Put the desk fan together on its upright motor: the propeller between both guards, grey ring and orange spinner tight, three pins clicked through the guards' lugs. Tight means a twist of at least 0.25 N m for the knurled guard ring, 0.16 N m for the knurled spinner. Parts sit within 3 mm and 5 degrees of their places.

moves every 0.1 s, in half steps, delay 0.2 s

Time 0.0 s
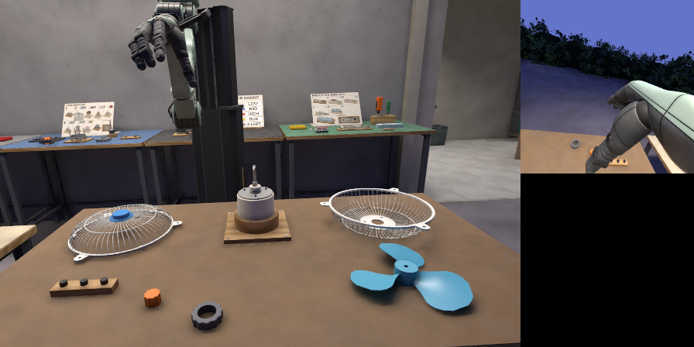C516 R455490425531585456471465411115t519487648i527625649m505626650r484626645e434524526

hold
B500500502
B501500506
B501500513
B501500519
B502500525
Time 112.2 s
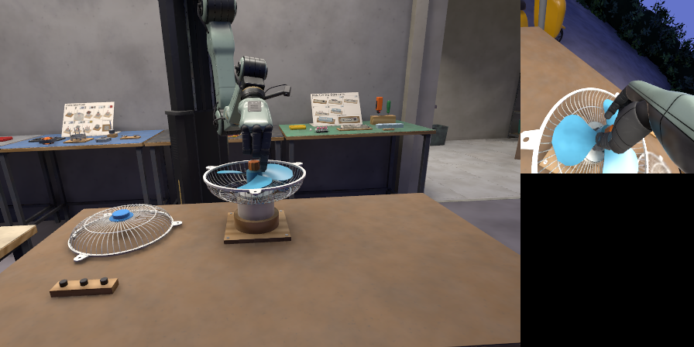C516 R500548442499600500502500400019t520529649i520582650m508552590r486548580e469533542

R441500500500496498500
R436502496
R457502466502500500500i499488498
R493498436500498502500i500491499
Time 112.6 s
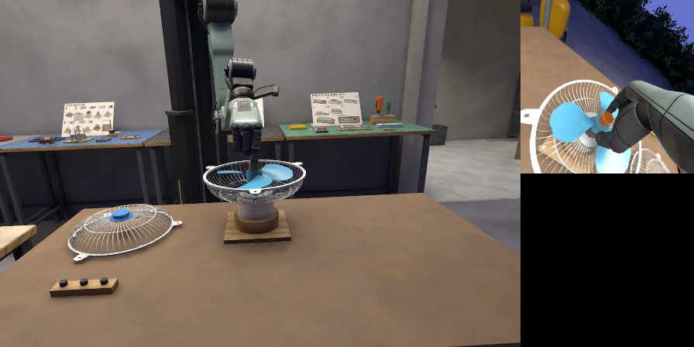C516 R492548447500600500506500400023t520530648i520591651m508552590r486548580e466534549

R529498452500496502500i500498500
R551500487i500501500
R557500502498498500500
R557498508498496498500t509505500i500501500
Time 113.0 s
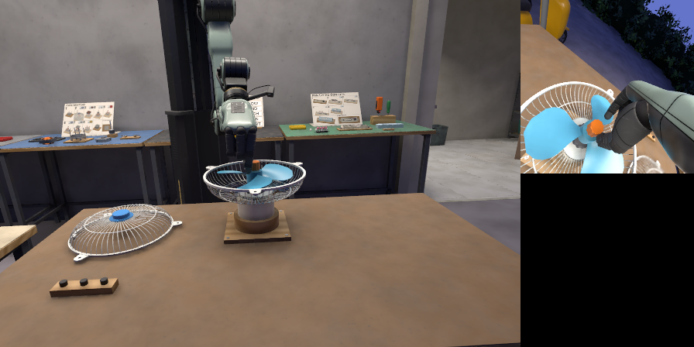C516 R492548438499600501508501400020t515527648i520581650m508552590r486548580e467533541

R538500537t512511500
R507502564500498500500t507510499
R471500546500496500500t501502500
R450498509t498499500
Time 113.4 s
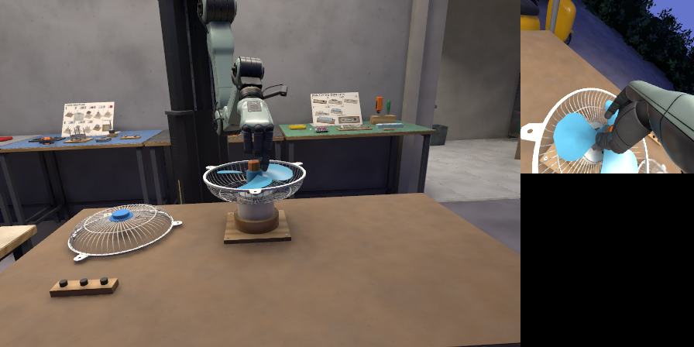C516 R501548445500600500511500401019t521530649i520582650m508552590r486548580e469533542

R442500496500496500500
R436502496
R455502504i499487499
Ri500490499
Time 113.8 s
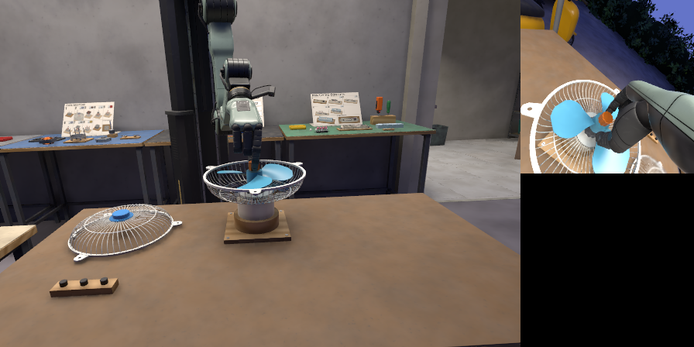C516 R491548447500600499514499401023t520530648i520592651m508552590r486548580e466534549

R502498502500500500500i500498500
Ri500501500
Ri500502500
hold
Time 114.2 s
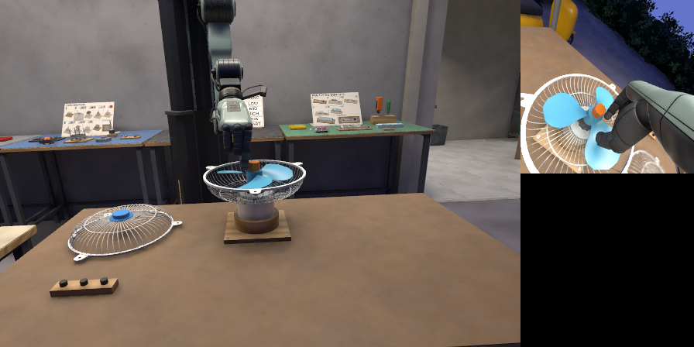C516 R487547448500600500514499401018t520530648i520580650m508552590r486548580e465534550

hold
R499498504
hold
R500500500
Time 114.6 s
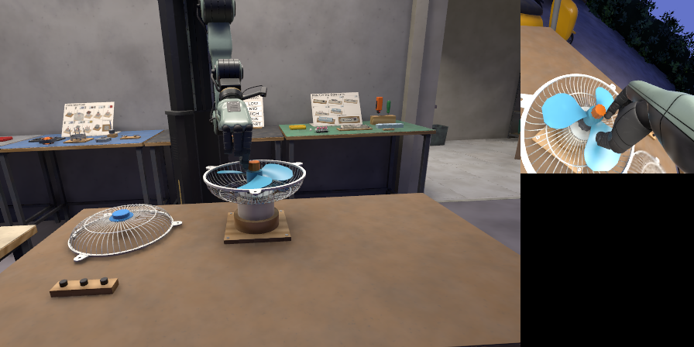C516 R487548448500600500514500401018t520530648i520582650m508552590r486548580e465534550

hold
hold
hold
R507500459500498500500
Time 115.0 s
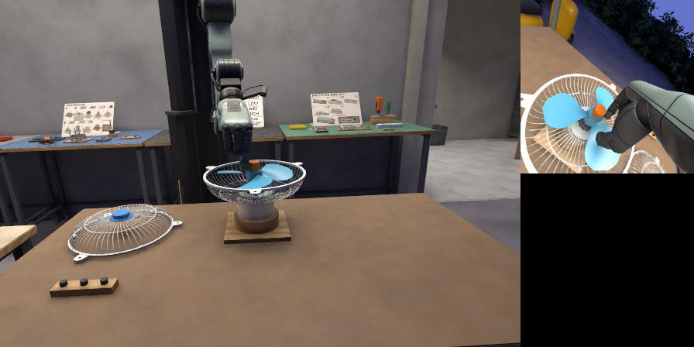C516 R487548448500600500514500401018t520530648i520582650m508552590r486548580e465534550

R515500426
R531500451502498500500
R546502494500496500500
R555498512498496500500
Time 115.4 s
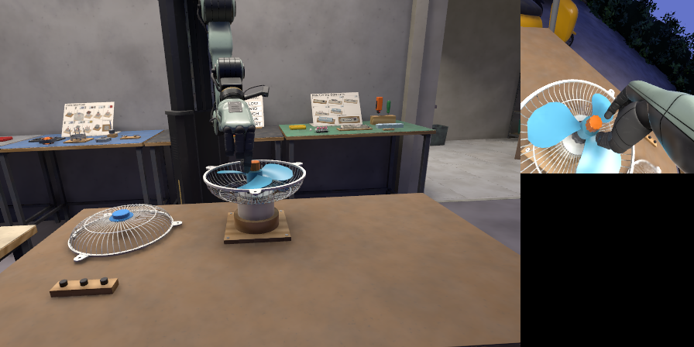C516 R490547438500600500515500401019t520530648i520582650m508552590r486548580e467533542

R558498517498496500500
R538500539t512510500
R503502563500498500500t507510499
R468502543500496498500t501502500
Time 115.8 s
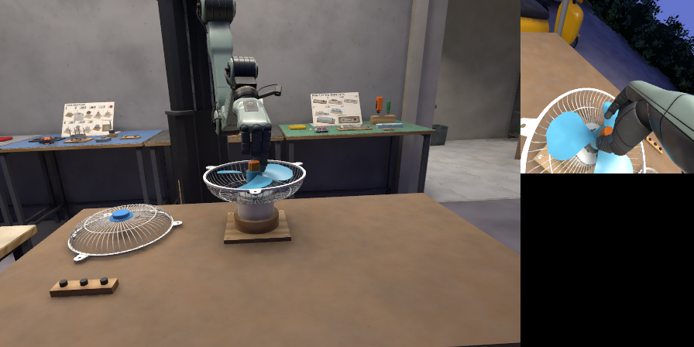C516 R500547442499600500518500402022t518526649i520582650m508552590r486548580e468533540

R448500507500496498500t498499500
R441500491
R437502487502498502500
R464502461i499487498
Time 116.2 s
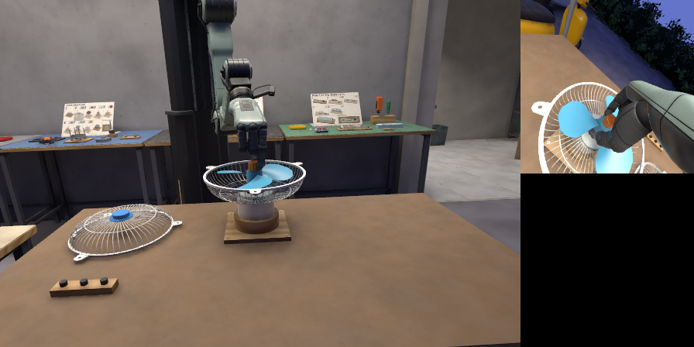C516 R494547448500600499522499402023t521531648i522592651m508552590r486548580e466534549

R502498435500498500500i500491499
R536498458i500498500
R553502497500498502500i500501500
R556500514500496502500i500502500
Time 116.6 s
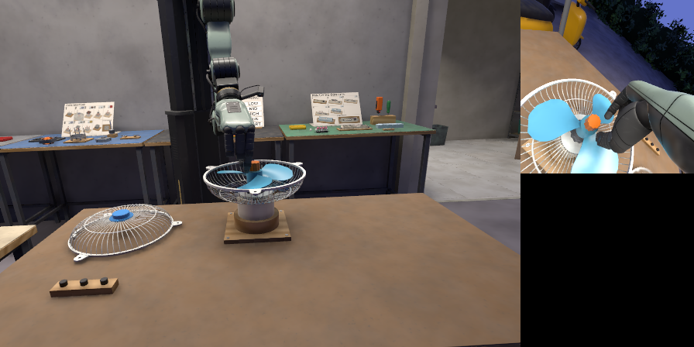C516 R489547438500600500523500403017t520530648i520581650m508552590r486548580e466533541

R555498520500496498500
R531500542498496498500t512510500
R497502564t508510499
R466500541500498500500t501502500
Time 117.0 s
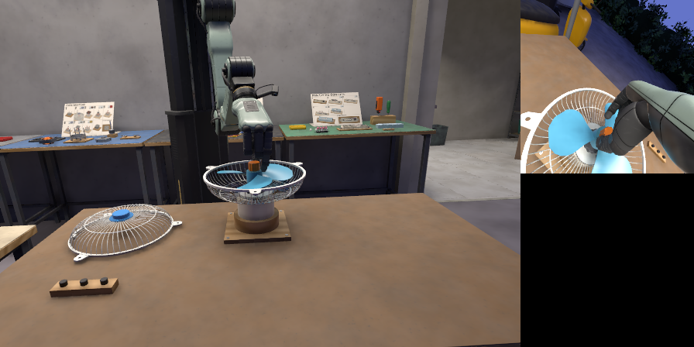C516 R499547441500600500526501403025t516523649i520582650m508552590r486548580e468533540

R449498503500496500500t498499500
R442500485
R438502481502500500500
R467502457502498500500i499487499
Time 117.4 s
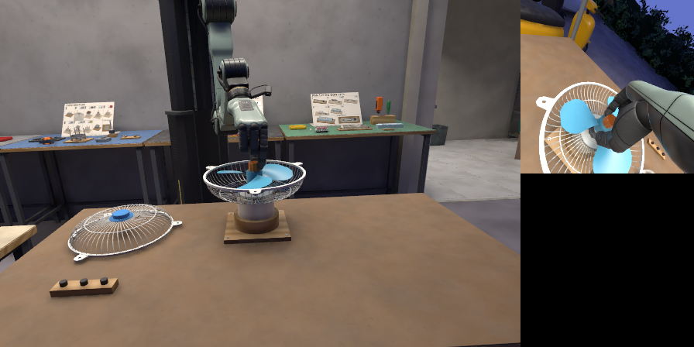C516 R496547448500600499529499404021t521531648i522589651m508552590r486548580e466534548

R506498436500498500500i499491499
R539498462500498502500i500498500
R555500502500496502500i500501500
R556500516
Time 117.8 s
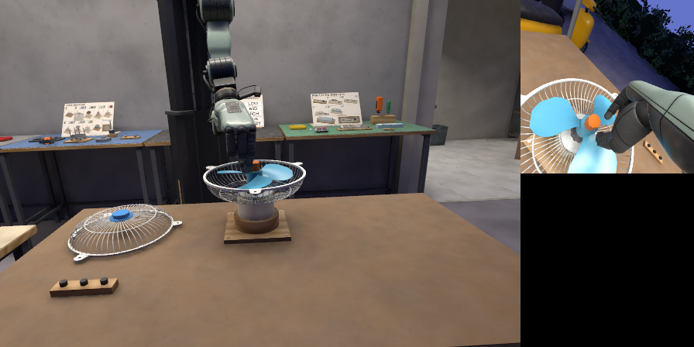C516 R490547438500600500530500405018t520530648i520581650m508552590r486548580e466533540

R553500522498498498500t508505500
R526500545498496498500t511511500
R491500563t507508499i499504500
R463500538t501499500
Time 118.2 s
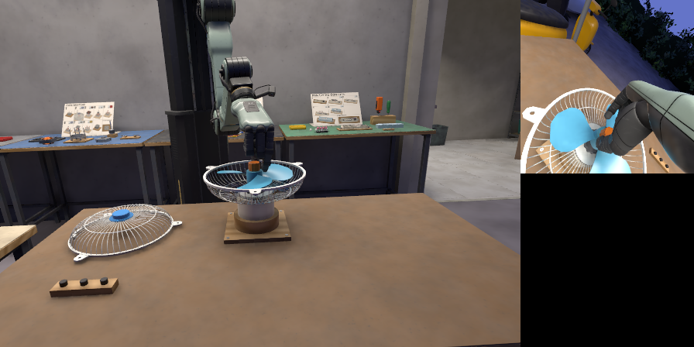C516 R500547442500600500533500406022t518526649i520582650m508552590r486548580e468533540

R454500498t498497500
R473502471t498497500
R489502459t499501500i498500499
R493502470t499505500
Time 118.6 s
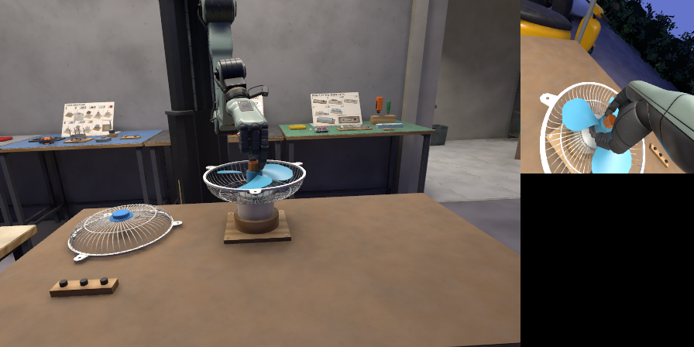C516 R495548448501600500535499406024t520528648i522589650m508552590r486548580e466534548

hold
R502498502t500504500i500501500
Rt500503500
Rt500503500i500501500
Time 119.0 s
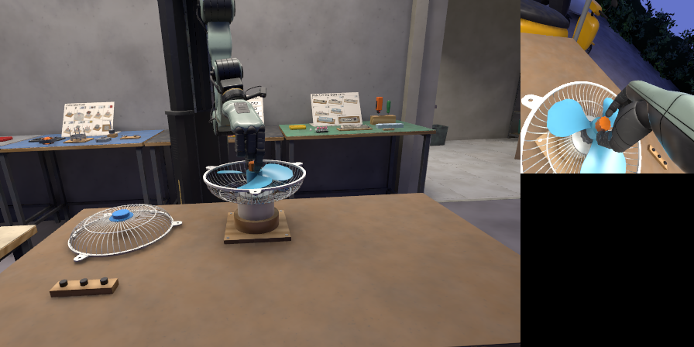C516 R493548443500600500534500406020t519531648i520588650m508552590r486548580e466533543

Rt500503500
Rt500503500
Rt500502499i500497500
Rt501509498i501490499m500500497r500500497
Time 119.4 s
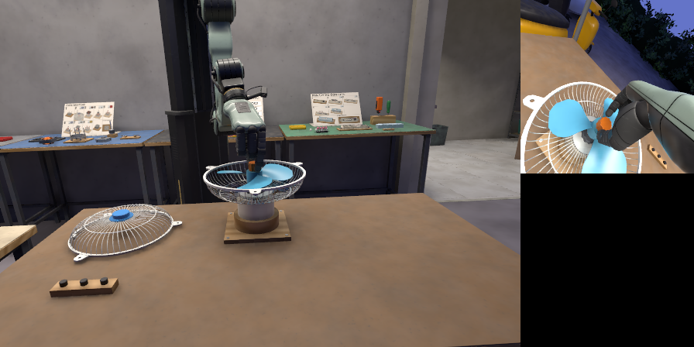C516 R494548443500600500534500406017t520534649i520589650m508552590r486548580e466533543

Rt501518494i502481496m500500496r500500496
Rt502522493i502479495m500500496
Ri502486496m500500496r500500497
Rt503523493i503484496m500500496r500500497
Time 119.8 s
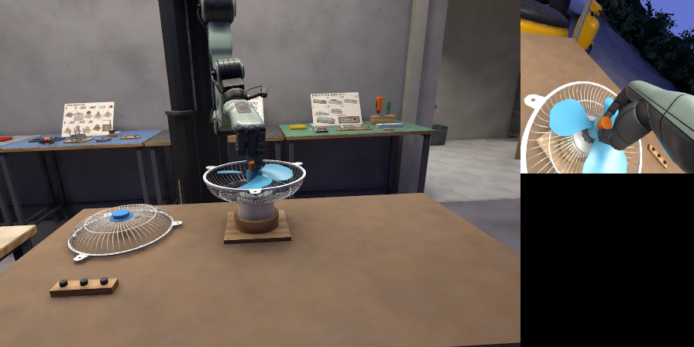C516 R494548444500600500534500406008t519538648i521579648m508552586r486549576e466534544

Rm500500496r500500497
Ri502484495m500500496r500501497
Rm500500496r500501497
hold
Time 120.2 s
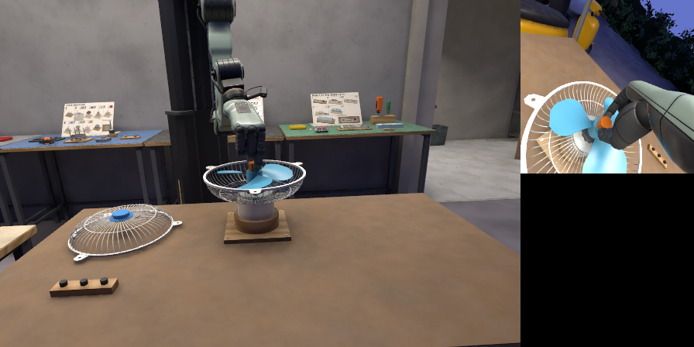C516 R494548444500600500534500406008t520539648i522579649m508552581r486549573e466534544

Rm500501497r500501497
hold
hold
R501498496500516500500m500501499r500501499
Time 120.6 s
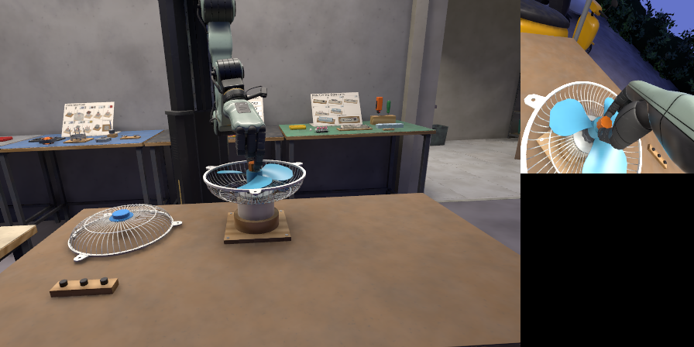C516 R494548444500600500534500406008t519539648i521578648m508553577r486550569e466534544

R501498496500532500500
R500498498500538500500
R500498498498538500500
R499498496498540502500
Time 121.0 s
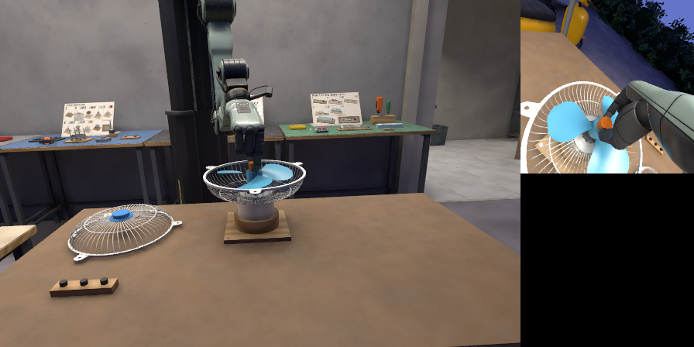C516 R494548444500600500520500402009t517539648i521578648m508554575r486551568e467534544

R499498496500540502500t508523492
R498498498500540500500
R496498497500538500500
R496498497500524500500
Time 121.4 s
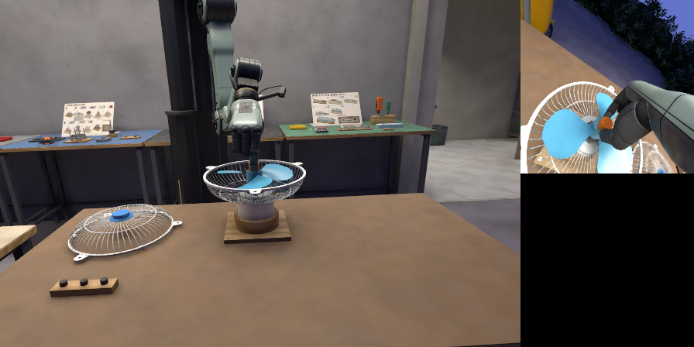C516 R494548444500600500494500400008t515539648i522578648m508554575r486551568e468534545

Rt511524492i501485496
hold
hold
R496498497500518502500
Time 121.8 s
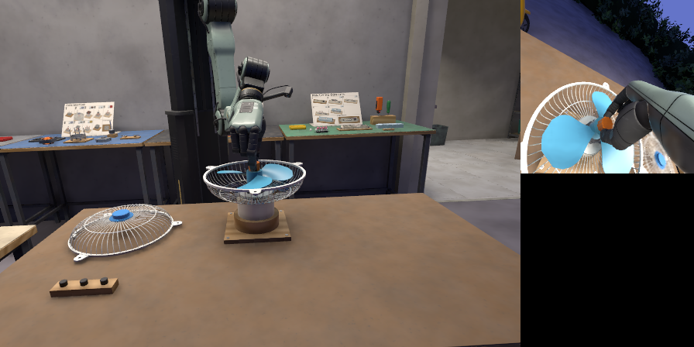C516 R494548444500600500478500403008t514539648i522578648m508554575r486551568e469533543

R496498497500534502500t513524492
R494498497502540500500
R494498497502542500500
R494498499500542500500
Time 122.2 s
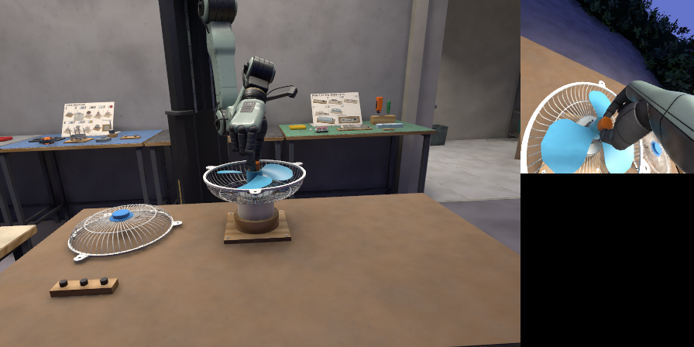C516 R495548444500600500463500407009t514538648i522578649m508554575r486551568e470533542

R498498498500538500500t514525491
R503498494500524500500
hold
hold
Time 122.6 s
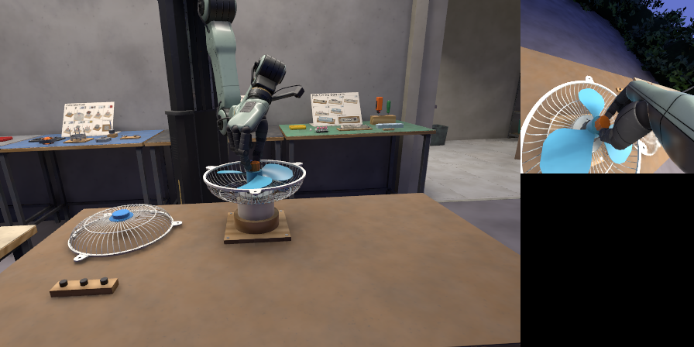C516 R493548444500600500439500421007t516539648i522577648m508554575r486551568e473532538

hold
R500500498500500500500
hold
hold
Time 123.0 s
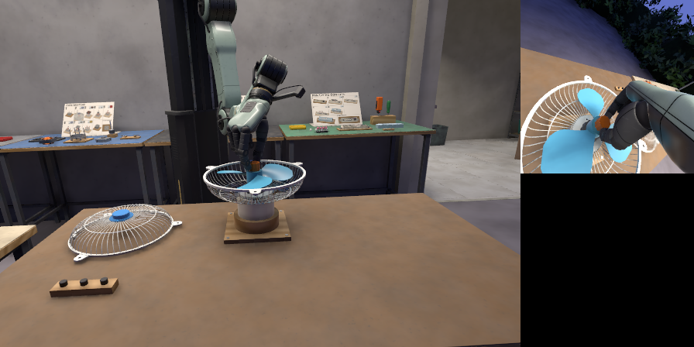C516 R493548444500600500438500421007t516539648i522577648m508554575r486551568e474532537

Rt514523492i501486496
R500500500500500500500
hold
hold
hold
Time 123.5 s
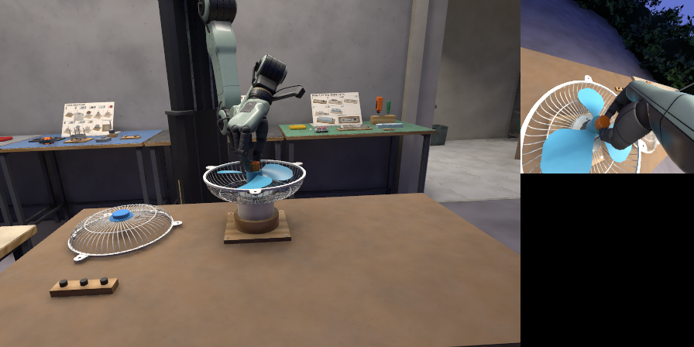C516 R493548445500600500439500421007t517540648i521577649m508554575r486551568e473532538

R500500500500500500500
hold
hold
hold
Rt510518494i501489497
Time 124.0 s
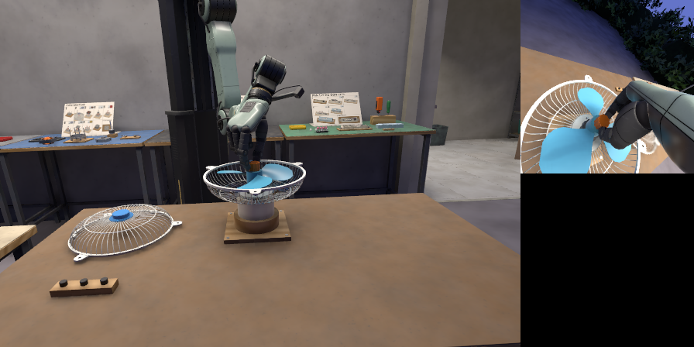C516 R493548445500600500440500420006t519540648i521577649m508554575r486551568e473532538

Rt503507498i500496499
R503500496t499500500i501500500
Rt499499500i500501500
Rt500499500
Ri500501500
Rt502499500i500501500
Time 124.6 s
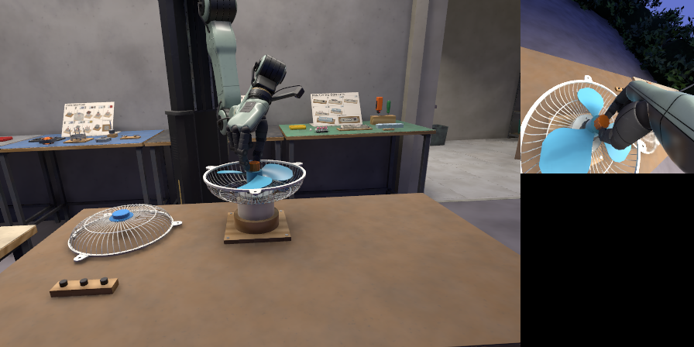C516 R493548445500600500440500420009t517538648i521579649m508554575r486551568e473532538

R503488494500502500500t502495500i500504500m500500501r500500501
R504474491500506500500t502495500i499503500m500499505r500499504
R483462495498510498500t502491500i499506501m500499506r500498505
R455454502495514493500t501488500i499509501m500499508r500499506
R425468509490522490500t500488501i499511501m500500507r500499506
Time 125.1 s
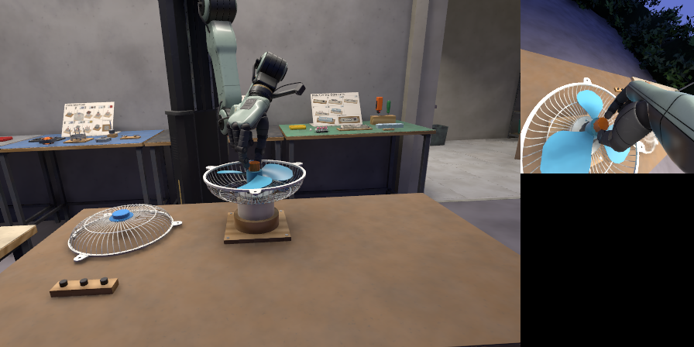C516 R493546444500600500439500421015t519534648i521582649m508554576r486551568e474532536

R406490514488526488500t500490500i500512500m500500506r500499506
R400506514486528487500t500494500i500507500m500500504
R400512512486530489500i500503500
R403516511485530491500i500499500r500500501
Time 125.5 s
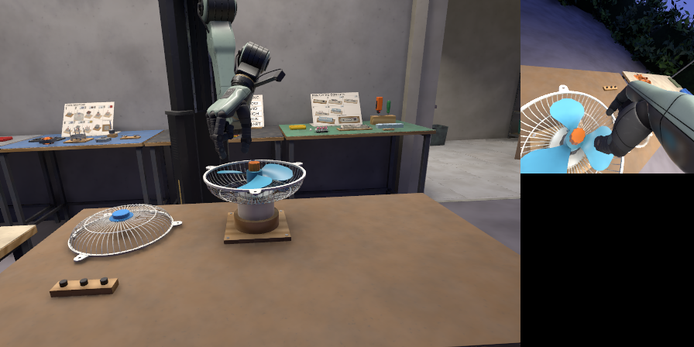C516 R479539445507599493427500432035t520520649i519595650m508553587r486549577e470533538

R403518511483530491500i500498500m500500501
R402522513483530493500i500498500
R404528513483530495500
R406536512483528495500i500499500
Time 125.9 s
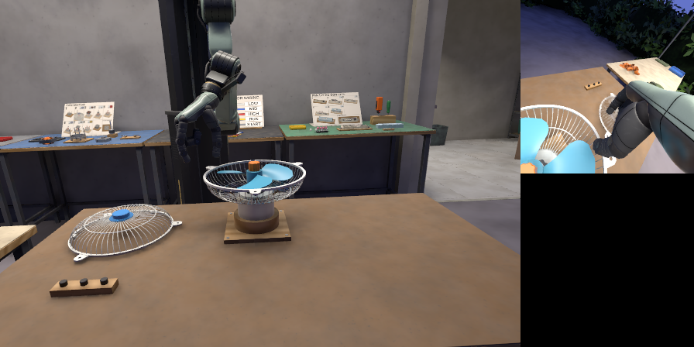C516 R457542447513597479413501450039t520516648i519597650m508553589r486549579e465534549

R411542510482528497500
R413546511482528497500
R412550513482528499500
R410552512482528499500
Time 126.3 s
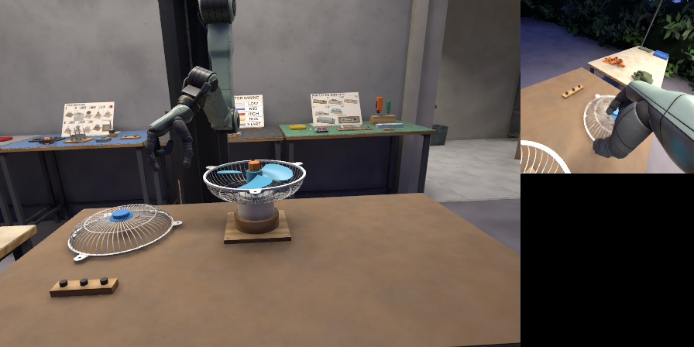C516 R436549448512593464405501469039t520516648i519596650m508553590r486549579e465534559

R413550511482528501500
R417550511482528501500
R423548510484526501500
R440536507487520502500
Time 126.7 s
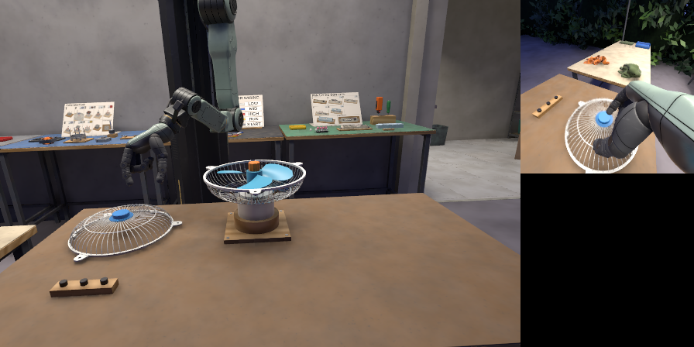C516 R419558450507587452401501487039t520516648i519596650m508553590r486549579e468534565

R463522503491514503500
R482510501
hold
R500502500
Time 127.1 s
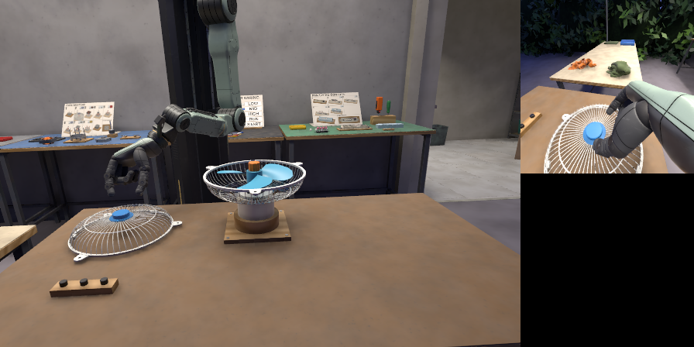C516 R403567452498581442400501504039t520516648i519596650m508553590r486549579e469533565

hold
hold
hold
hold
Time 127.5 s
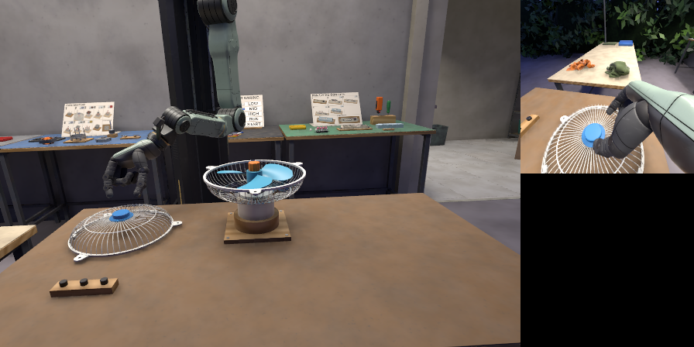C516 R402568452497581441400500505039t520516648i519596650m508553590r486549579e469533565

hold
R502500500
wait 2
R501508494
R500516488
R500526480
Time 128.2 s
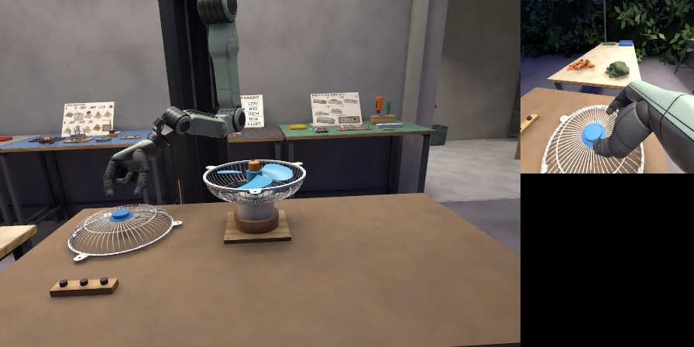C516 R402568452497581441400500505039t520516648i519596650m508553590r486549579e469533565

R501532474
R501536474
R498532477t500502500i500498500
R499522484t500505500i500495500
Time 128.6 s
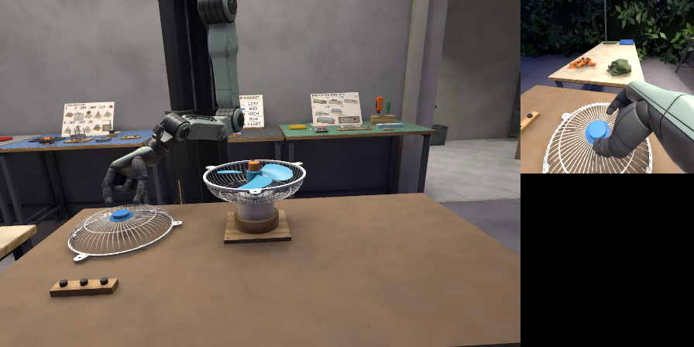C516 R402573448497581442400500505039t520516648i519596650m508553590r486549579e468534562

R500512490i500495500
R501506496t500504500i500495500
Rt500504500i500495500
Ri500495500
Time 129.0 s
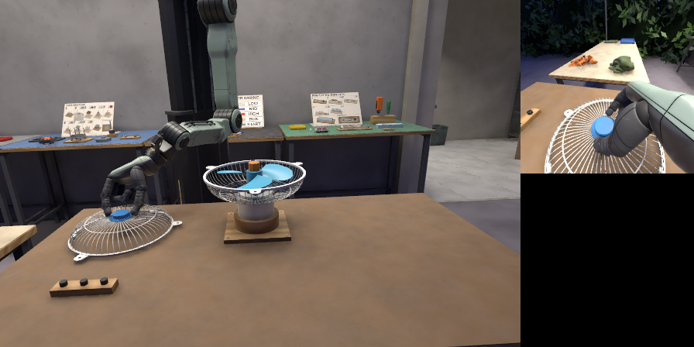C516 R402578443497581441400500505033t520520648i520592650m508553590r486549579e466534559

Rt499504500i500494500
Rt499504500i500494500
Rt499504500i500494500
Rt499504500i500493500
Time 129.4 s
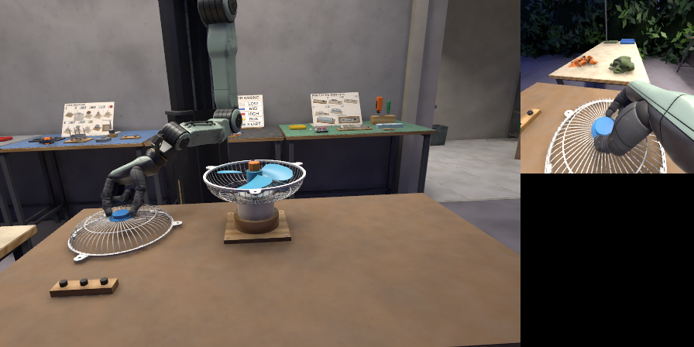C516 R402578443497581441400500505029t520523649i520589650m508553590r486549579e466534559

Rt499504500i500493500
Rt499500500i500496499
R502506500t500510498i501487497m500500498r500500499
R502504500t501521495i503477493m500500496r500500496
R502496500t501528492i504470490
R504482501m500500496r500500496
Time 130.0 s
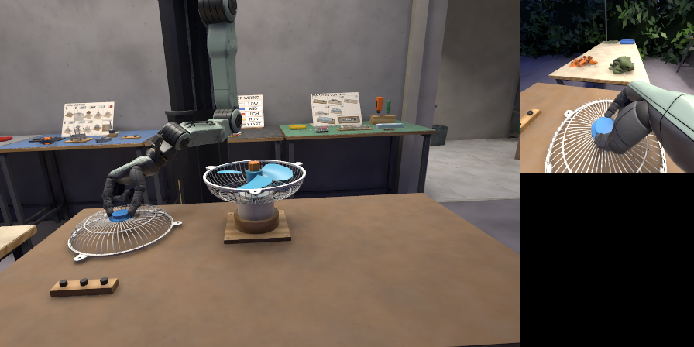C516 R402578443497581441400500505023t521526649i520584651m508553589r486549579e466534559

R508454499t502528492i505469490m500500496r500500497
R514428501500498500500m500500496r500500497
R520410502m500500496r500501497
R526400501500496500500
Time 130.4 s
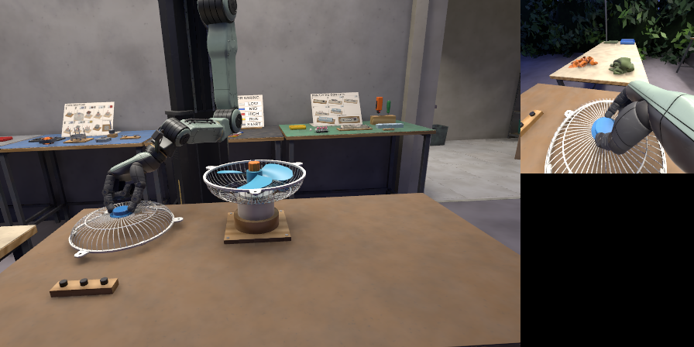C516 R403574443497581441400500505022t520528648i520584650m508553583r486549574e466534559

R531398497m500500496r500501497
R531398499500496500500
R533400500500496500500m500501497r500501497
R538406501500494500500
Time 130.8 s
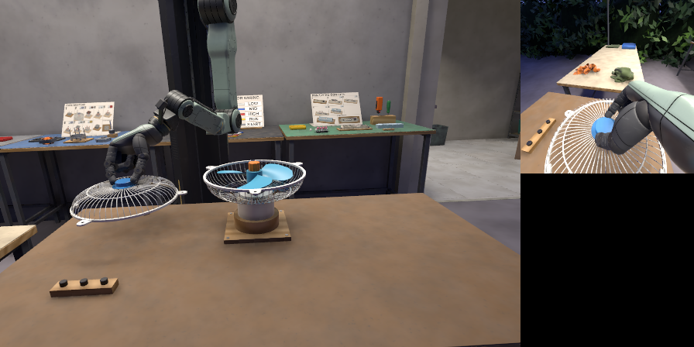C516 R408553444498581441400500503022t521528648i520584651m508553579r486550571e466534558

R559424500500492500500
R579446500500490498500
R594462499500490498500
R600472500500488500500
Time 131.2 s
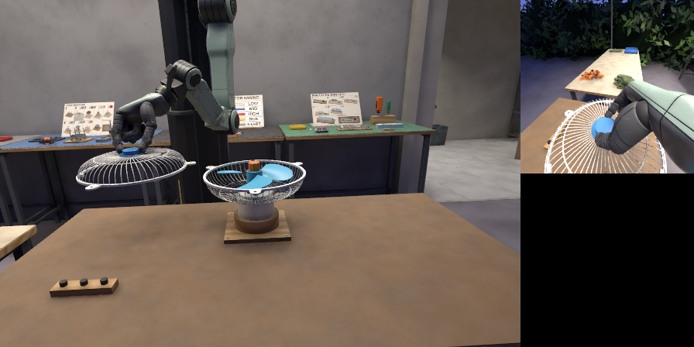C516 R418533444500581441400499499022t521528648i520584651m508554576r486551568e464534553

R602476500500488500500
R602480500500488498500
R604484500500486498500
R604490500500486498500
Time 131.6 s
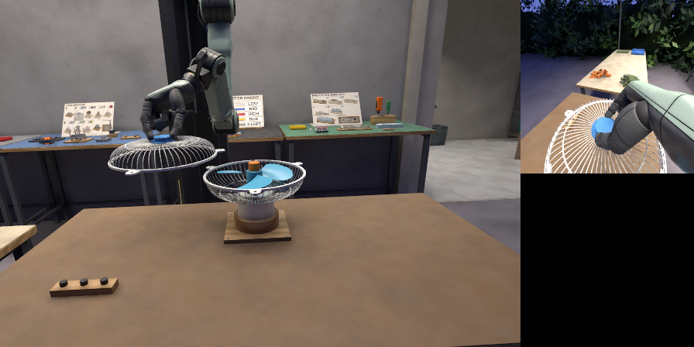C516 R439526444504581442400499492022t521528648i520584651m508554576r486551568e465534552

R604494500500486498500
R604498500500486498500
R604504500500488498500
R604508500500488498500
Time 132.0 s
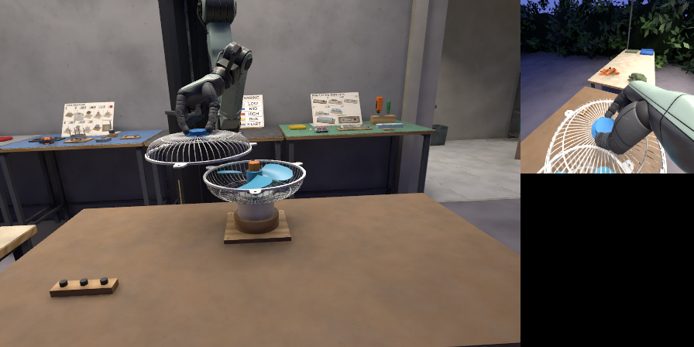C516 R462524444509581442401499483022t521528648i520584651m508554576r486551568e466534550

R602514500500488498500t500527493r500501500
R593522501500488498500
R563534501
R530544501500494498500
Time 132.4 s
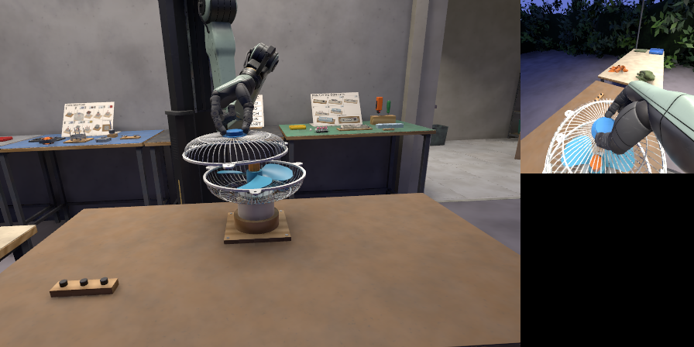C516 R485526444514581443403499475022t521528648i520584651m508554576r486551568e470534546

R508538501
R500526502
R500512500
hold
